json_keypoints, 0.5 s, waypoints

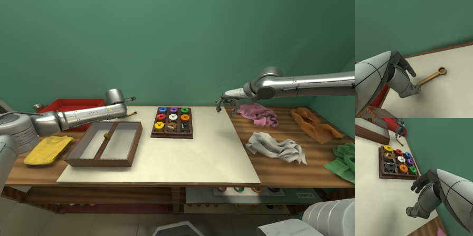R 580 -341 172, 0 0 -100, 77 64 0, 50, tips 13 17 134, 26 84 135, 7 84 135, -11 44 71. L 808 255 54, 8 4 -100, -89 -45 -9, 15, tips 15 -28 134, 17 -71 135, 7 -47 80, -11 -43 72. Base. Camera 139 -14 565, 74 -12 -67, -16 -99 0
{"right": {"points": [580.8, -340.8, 291.7, 553.6, -363.5, 171.8, 607.3, -318.4, 171.6], "thumb": [13.2, 17.5, 133.8], "index": [25.5, 83.6, 135.2], "middle": [6.7, 83.9, 134.8], "ring": [-10.6, 43.6, 71.4]}, "left": {"points": [798.2, 249.4, 173.6, 792.7, 246.7, 52.5, 823.8, 262.4, 55.8], "thumb": [14.9, -27.9, 133.8], "index": [16.8, -71.2, 135.1], "middle": [6.7, -47.0, 80.3], "ring": [-10.7, -43.4, 71.5]}, "base": [0.0, 0.0, 0.000]}

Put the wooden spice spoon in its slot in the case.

{"right": {"points": [580.7, -340.6, 291.8, 553.5, -363.3, 171.9, 607.4, -318.1, 171.7], "thumb": [13.2, 18.0, 133.7], "index": [25.5, 84.1, 135.1], "middle": [6.6, 84.0, 134.7], "ring": [-10.6, 43.7, 70.9]}, "left": {"points": [798.6, 249.4, 173.7, 793.3, 246.8, 52.6, 824.1, 262.4, 55.9], "thumb": [14.7, -28.7, 133.8], "index": [16.4, -72.9, 135.4], "middle": [6.6, -46.8, 80.8], "ring": [-10.7, -43.5, 72.2]}, "base": [0.0, -0.1, 0.000]}
